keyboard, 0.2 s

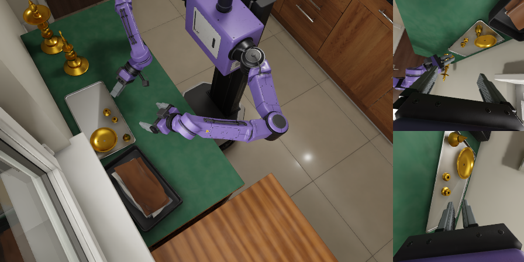R -282 1205 713, -58 64 -51, -23 -73 -65, 20. L -103 1076 542, -67 58 47, -57 0 -82, 93. Base. Camera 1335, 6 91 41, 100 -7 0

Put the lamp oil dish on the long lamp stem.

R> d19 f19 s35 k5 e3 l2
